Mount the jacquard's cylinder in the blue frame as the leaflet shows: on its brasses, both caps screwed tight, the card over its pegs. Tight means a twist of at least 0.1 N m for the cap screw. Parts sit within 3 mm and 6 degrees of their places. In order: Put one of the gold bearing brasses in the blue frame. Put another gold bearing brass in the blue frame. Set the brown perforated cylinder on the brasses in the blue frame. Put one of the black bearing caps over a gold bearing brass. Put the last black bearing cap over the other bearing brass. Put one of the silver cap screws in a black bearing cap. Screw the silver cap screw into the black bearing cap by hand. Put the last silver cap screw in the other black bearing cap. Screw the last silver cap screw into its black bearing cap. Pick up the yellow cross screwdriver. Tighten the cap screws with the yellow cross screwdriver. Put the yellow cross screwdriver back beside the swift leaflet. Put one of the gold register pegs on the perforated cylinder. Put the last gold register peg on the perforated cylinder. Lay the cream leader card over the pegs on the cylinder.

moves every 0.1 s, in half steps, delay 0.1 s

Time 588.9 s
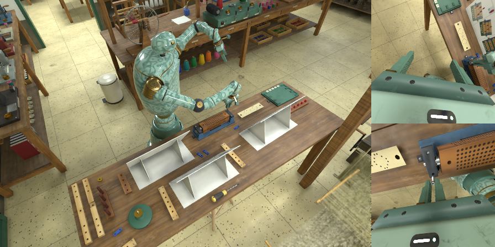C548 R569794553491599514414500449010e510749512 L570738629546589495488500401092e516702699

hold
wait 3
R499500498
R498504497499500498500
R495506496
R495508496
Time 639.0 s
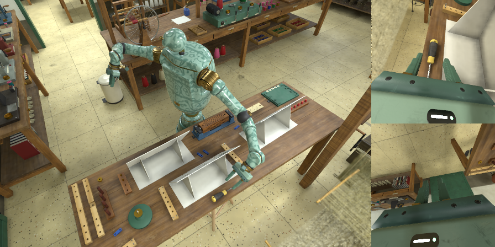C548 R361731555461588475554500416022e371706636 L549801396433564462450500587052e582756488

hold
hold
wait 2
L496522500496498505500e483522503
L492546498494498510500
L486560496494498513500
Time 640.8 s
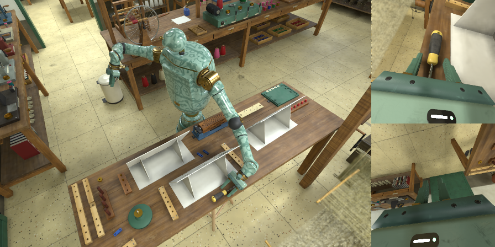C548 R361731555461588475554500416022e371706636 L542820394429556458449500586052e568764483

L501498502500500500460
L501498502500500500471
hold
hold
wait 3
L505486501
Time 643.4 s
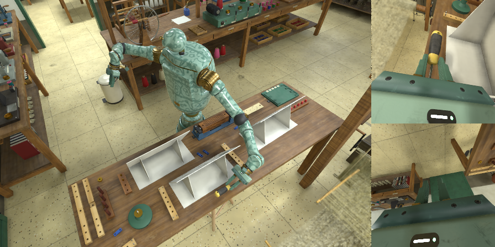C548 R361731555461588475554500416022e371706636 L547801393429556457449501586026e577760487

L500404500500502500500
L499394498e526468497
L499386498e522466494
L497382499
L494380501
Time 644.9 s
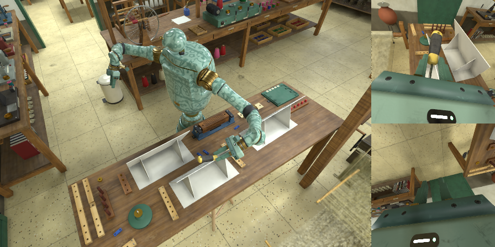C548 R363732553467591474550493414027e370706635 L525736404412545483483505598026e587737479

R536512467490516467500 L426474548494532510500e484498481
R536512470490514467505 L422476553496528509500
R535512468490514467500 L414480559499522505500
R535512468490516467503 L409484567502516503500
R536512467490516467500 L406488573505514504500
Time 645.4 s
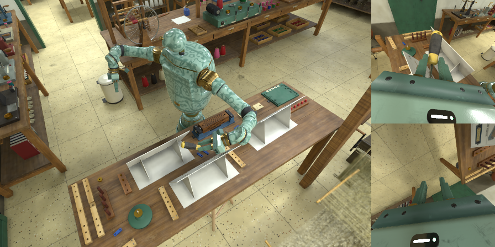C548 R372735544492595469533473409035e369707630 L504730417408539504508508599026e583736475

R537512469490516467503 L409490574505514504500
R535510468490516467500 L410492576505514504500
R535510468490514467503 L410492576504512502500
R536510467490514467500 L410494576504512502500e479494480
R536510467490516467503 L410496576505512504500
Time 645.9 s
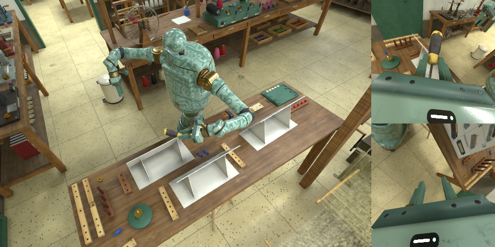C548 R382738536516591461510460409041e368710626 L479728436408536517520504598026e580735472

R534508466490516467500 L412502575505512504500
R532508467489516465500 L413510576504512502500
R534508466489516465500 L415520577494516501500e449518472
R534508466490516467505 L418528578484518500500e437532472
R534508466490514467500 L420536577478518499500e432536475
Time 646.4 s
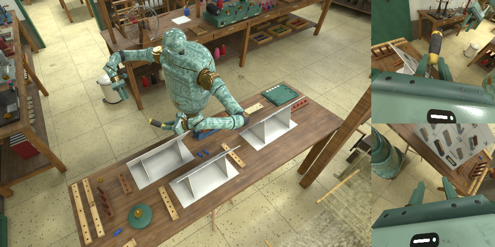C548 R391741527536579450483453413049e368715624 L456730456411535529533505594026e571735465

R534506466490514467503 L423542578476518498500e428536480
R532506467490516467500 L425544578474518499500
R532506467490516467503 L428548579476518498500
R532508467490516467500 L427550577476518498500
R530506468491516468500 L426550576476518498500
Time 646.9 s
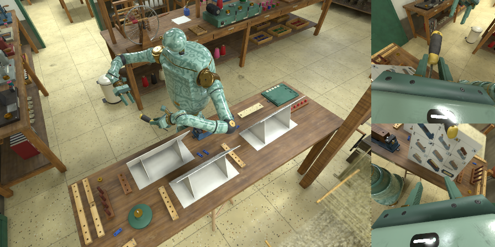C548 R399743518550561439458455421055e368723623 L437742476417544535548524584026e552743459

R528506472490514471500 L429548574477518500500
R525504476492512475503 L438542569478516499500
R519504482493508481500 L454532552485512497500
R512500488496506489500 L471520533490508499500
L486508515
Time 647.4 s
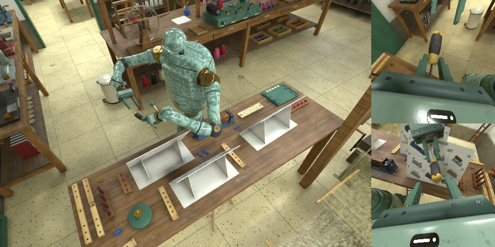C548 R405744512556545430441462429058e370730622 L422752493423552538560536572026e532749459

hold
R501500502500500500500
hold
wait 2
B499500502
B497499508
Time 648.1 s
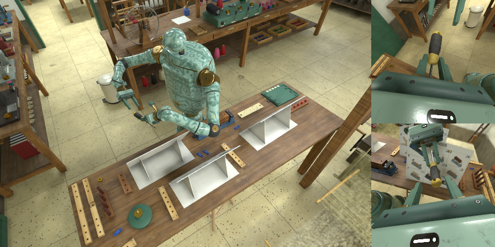C548 R405744511555544429440463430058e370730622 L420753494423552538560537571026e529750459

B493499517
B488498527
B484497536
B481495544
B478494553
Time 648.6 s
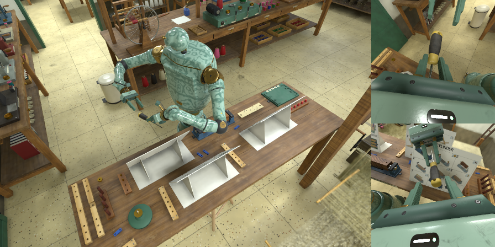C548 R415744508561544434446463424058e370730616 L432753492420552531554537576026e541750465

B474494561
B471493567
B469492572
B468492576
B466491580
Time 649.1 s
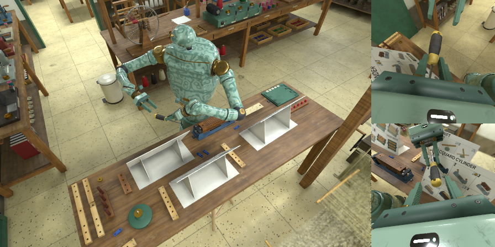C548 R441744504575544451465463414058e372730599 L461753492415552512535537586026e572750490

B464490584
B464490586
L499498503 B464491586
B464491585
B465491583
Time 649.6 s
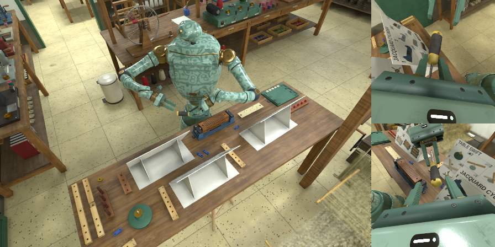C548 R476744507586544475493463407058e381730577 L498753502416552485507537592026e604750533

B466491580
B468491576
B469492572
B472493565
B475494559
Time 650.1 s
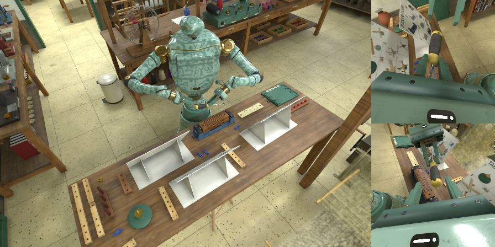C548 R505744519590544500518463409058e394730560 L528753520423552463481537591026e621750580

B479495550
B482496543
B485497534
B489498525
B493499515
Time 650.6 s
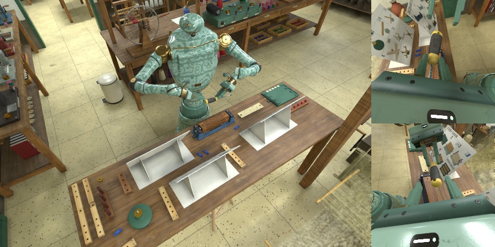C548 R519744530589544514533463413058e405730552 L542753534430552451467537587026e625750611

B497499507
hold
hold
hold
hold
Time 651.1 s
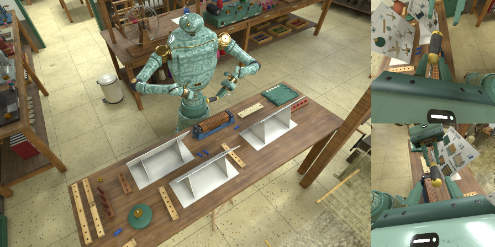C548 R521744531588544516534463414058e407730551 L543753536431552450466537586026e625750616

R519512501
R539524500501498497500
R549530501502498496500
R548530502
R540524505501500497500
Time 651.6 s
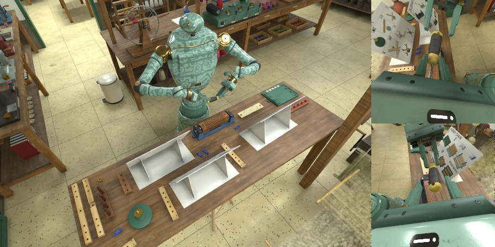C548 R529749531589542517535463414058e412734549 L544753536431552450466537586026e625750616

R533516504499500498500
R526512505
R521510504
R511506503
R504500502
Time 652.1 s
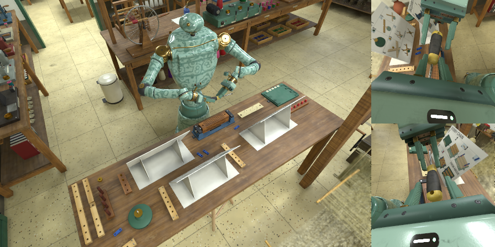C548 R536753532589542518534463414058e419737546 L544753536431552450466537586026e625750616

hold
hold
R501500502500500500460
R500500500500500500460
R498498501500500500460
R498498501500500500482
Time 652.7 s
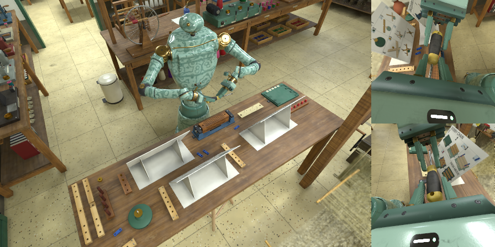C548 R537753532589542517534463414033e420737546 L543753536431552450466537586026e625750616

hold
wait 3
L501500502500500500526
hold
hold
hold
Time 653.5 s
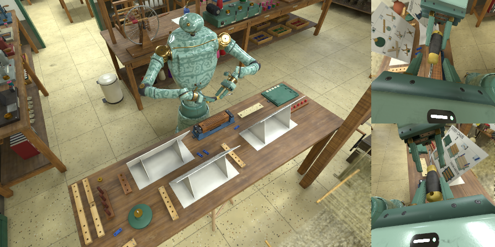C548 R537753532589542517534463414033e420737546 L544753536431552450466537586052e625750616

L498498501
hold
L509488508
L527472523
L549462536
L564460542
R497498502494494501500 L580472541
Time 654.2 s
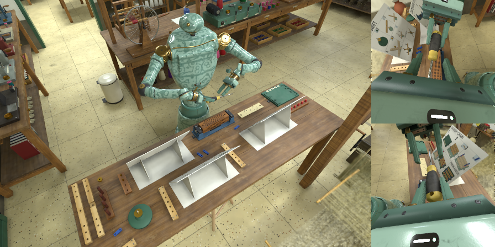C548 R536753532589542518534463414033e420737546 L549748540431552450465537586052e629746621

R490500499483484503500 L594488538
R484500496474476506500 L604510532
R478500494466470508500 L607528525
R474500492461466509500 L603542518
R474502492459464510500 L596548514
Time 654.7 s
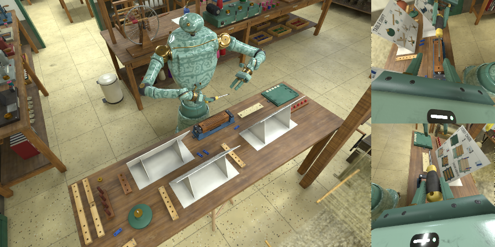C548 R533753531584549523548450428033e420736545 L573748549431552450465537586052e638738641

R474500492459464510500 L579542509
R474500492460464512500 L552530506
R473498490460464512500 L527516503
R473500490462466511500 L510506501
R472500488461466509500 L503500501500500500500
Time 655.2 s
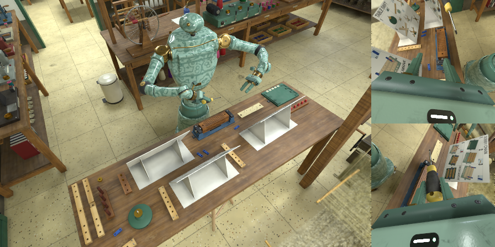C548 R527754528571566527571437469033e423731543 L591757550431552450465537586052e639736650

R472500488461464509500
R474500487459464510500
R474500487459464510500
R474500487459464510500
R474498487462466511500
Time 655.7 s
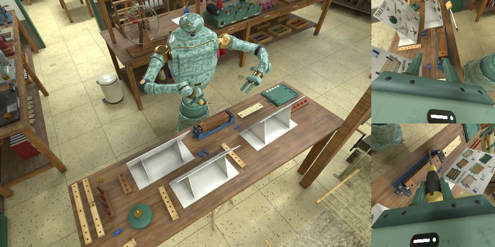C548 R520754525557580520578440516033e424727542 L591757550431552450465537586052e639736650

R474498487462466511500
R474498487459464510500
R474498487459464510500
R476498486462466511500
R478498485462464511500
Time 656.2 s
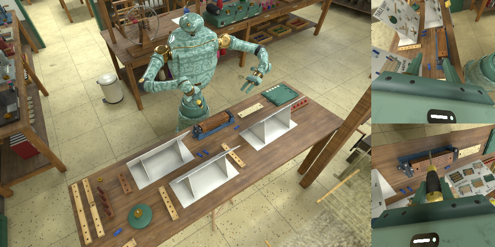C548 R513754521545589505571461559033e422724541 L591757550431552450465537586052e639736650

R478500485461464509500
R479502487461466509500
R481504488461466509500
R481510488470472508500
R477520488482484506500
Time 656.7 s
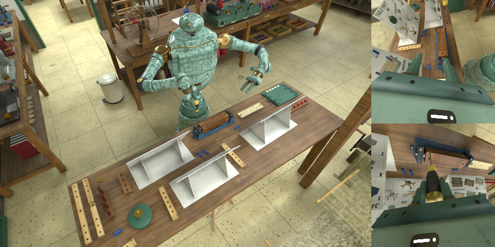C548 R508755517538591486550493587033e419725543 L591757550431552450465537586052e639736650

R478524490492494502500
R482526492 L498500501
R488520495
hold
hold
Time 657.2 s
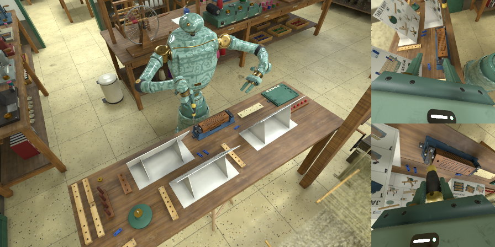C548 R503761515537591481543502590033e415728545 L591757550431552450465537586052e639736650

hold
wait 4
R502500499
R504502500
R508504498
R508504498500498500500
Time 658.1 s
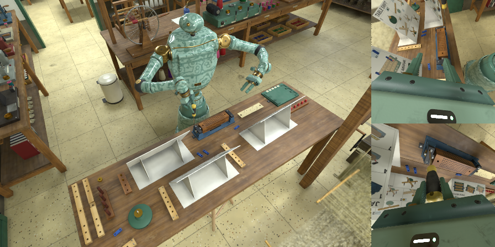C548 R504761514537591481543501590033e416729545 L591757550431552450465537586052e639736650

R508504498
R509504499
R509504499502500499500
R509504499
R508506498
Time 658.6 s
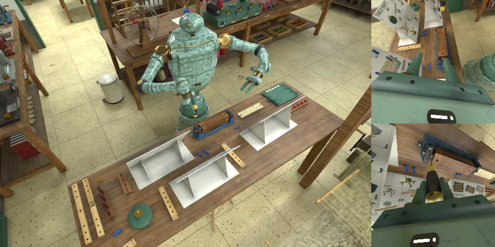C548 R506763514537591482542500591033e418730544 L591757550431552450465537586052e639736650

R504508500501500502500
R503508501
R501512502
R498498501500500500500
hold
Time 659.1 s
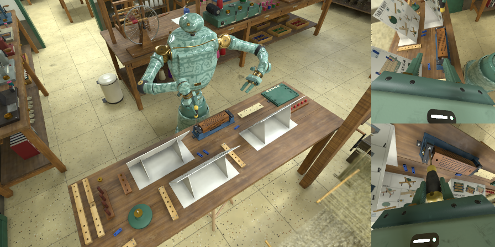C548 R507763513537591482542501591033e420730544 L591757551431552450465537586052e639736650

hold
hold
hold
hold
hold
R499494503502498499500
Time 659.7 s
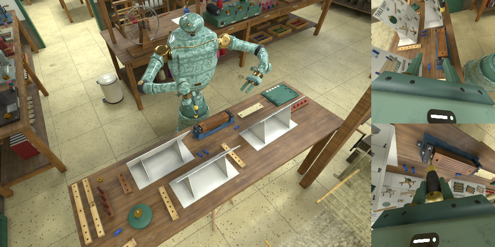C548 R507763513537591482542501591033e419730544 L591757550431552450465537586052e639736650

hold
R499500503
R499506503
R498508501
R500508500
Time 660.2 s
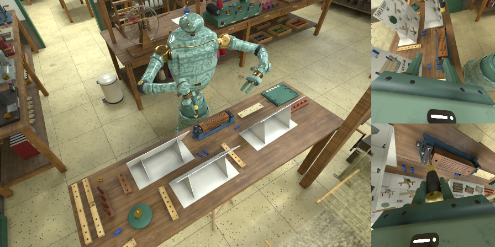C548 R507764514537591483542500591033e419730544 L591757550431552450465537586052e639736650

R501510502
R501510502
R500498500
hold
hold
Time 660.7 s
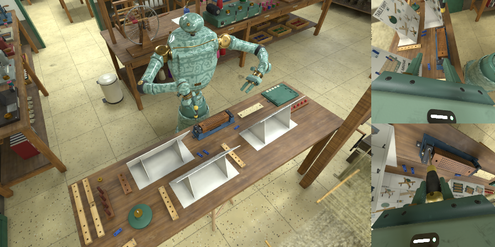C548 R507764514538591483542500591033e419730544 L591757551431552450465537586052e639736650

hold
hold
hold
R499504503
R499506503500502500500
R498506501500512500500
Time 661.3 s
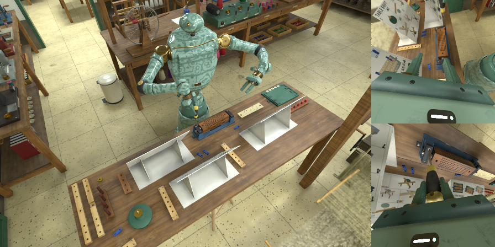C548 R507764514537591483542500591033e419730544 L591757550431552450465537586052e639736650

R499506498501522502500
R499506498501528502500
R499506498501530502500
R497506499500530500500
R497506499500530500500
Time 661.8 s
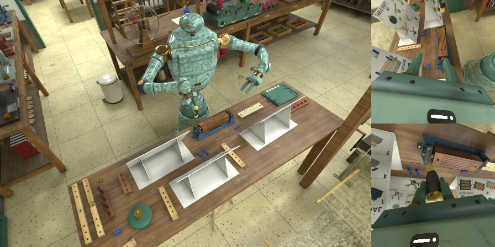C548 R507764513534591477557500582033e420729544 L591757551431552450465537586052e639736650

R497506499500530500500
R499506498501530502500
R500506500501520502500
hold
hold
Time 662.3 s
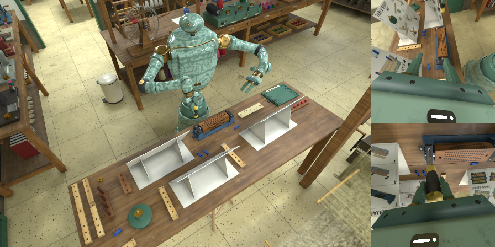C548 R507764513527591470574500567033e422728543 L591757551431552450465537586052e639736650

R500500500500500500500
hold
hold
hold
hold
R498498501500492500500
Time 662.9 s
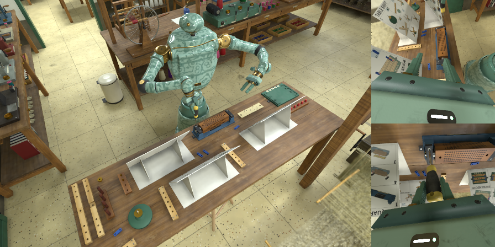C548 R507764513527591470574500567033e422728542 L591757551431552450465537586052e639736650

R500494500500486500500
R500480500500490500500
R504462502500496500500
R516450512500492500500
R535448521500482500500
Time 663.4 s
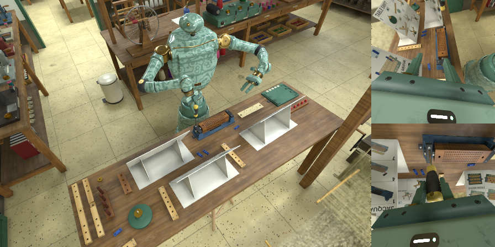C548 R507760513529591472569500572033e421726542 L591757550431552450465537586052e639736650

R562464535500474500500
R587482549500470500500
R596494557499468498500
R597496559501468497500
R596498557501468497500
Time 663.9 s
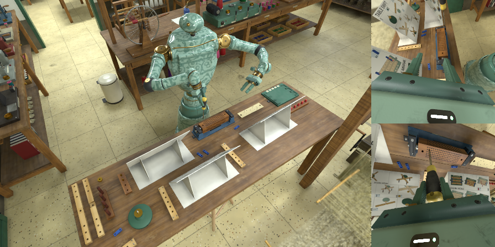C548 R524753523534591479551501586033e435722538 L591757550431552450465537586052e639736650

R596498557499468498500e589512497
R596500557499468498500
R596500557499468498500
R596502557499468498500
R593506557501468497500
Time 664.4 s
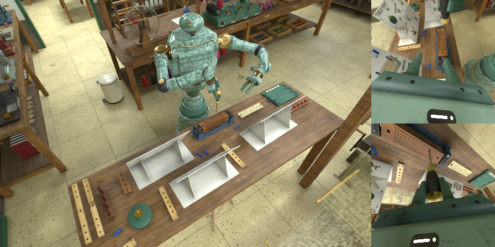C548 R549753538540591490525500597033e458724537 L591757550431552450465537586052e639735650

R583522551501468497500
R570536545499470498500
R546536531499480498500
R524526518500488500500
R508514507
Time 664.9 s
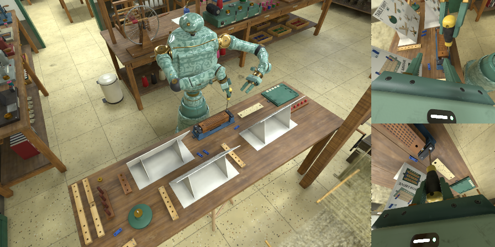C548 R569759550541591500499500600033e476728543 L591757550431552450465537586052e639735650

hold
hold
hold
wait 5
R497498499
hold
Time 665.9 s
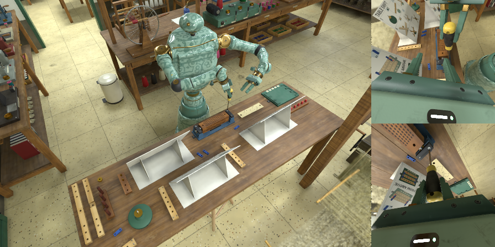C548 R570761551541591501497500600033e478730543 L591757550431552450465537586052e639735650

hold
hold
R498502501499498498500
R498506501
R500510500
R500510500502500499500
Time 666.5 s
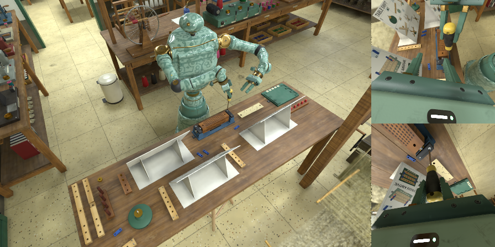C548 R569762551542591501496500600033e477731543 L591757550431552450465537586052e639735650

R499510503
R498508501
R498510501e502514503
R500510500
R500498500
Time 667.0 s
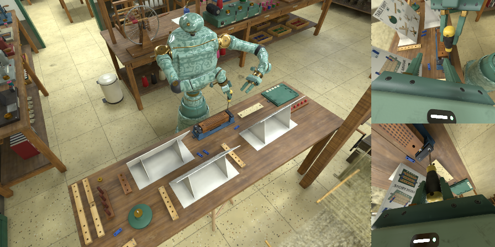C548 R570764551542591502496500600033e476733544 L591757551431552450465537586052e639736650

hold
hold
hold
hold
hold
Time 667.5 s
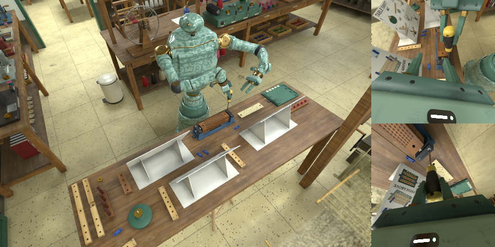C548 R570764551542591502496499600033e477733544 L591757551431552450465537586052e639736650

R500502500
R498506501498502501500
R498506501498510501500
R499506498498522501500
R499506498500528500500
R499506498498530501500
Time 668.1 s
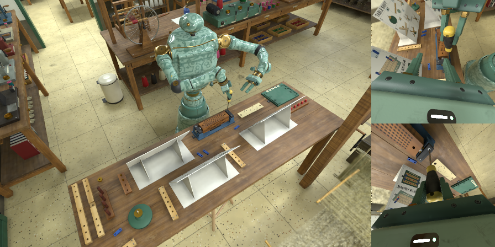C548 R570764551542591498506500600033e477733544 L591757551431552450465537586052e639736650

R499506498498530501500
R499506498498528501500
R498506497500528500500
R498506497500528500500
R499506498498518501500
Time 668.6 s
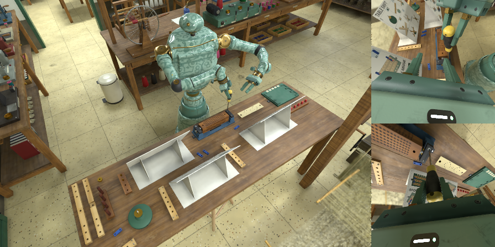C548 R569764550541590487531499595033e478730543 L591757551431552450465537586052e639736650

R500506500498508501500
hold
hold
hold
R500508500498502501500
R499508498498510501500
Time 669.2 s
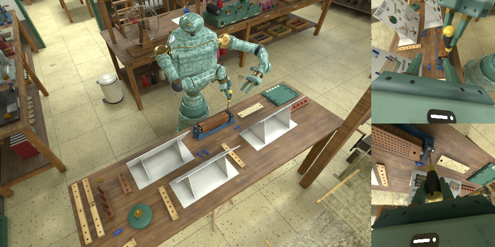C548 R569764550540590485537499593033e478729543 L591757551431552450465537586052e639736650

R499508498498520501500
R501508497499524503500
R501508497499524503500
R498508497498526501500
R498508497498524501500
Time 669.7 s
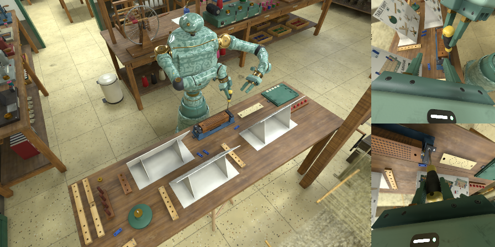C548 R569764550536591479552500586033e480727544 L591757551431552450465537586052e639736650

R498508497498516501500
R499508498498508501500
hold
hold
R499496498500494500500
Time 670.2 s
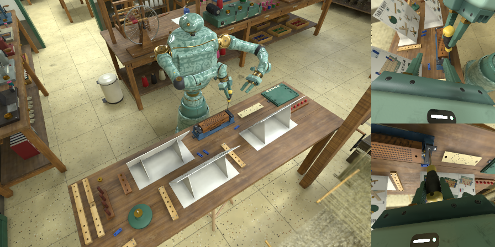C548 R569764550534591475559500581033e482726544 L591757551431552450465537586052e639736650

R499484498500488500500
R496466498500490500500
R493458500502498499500
R489466497514512496500
R483484494528524493500
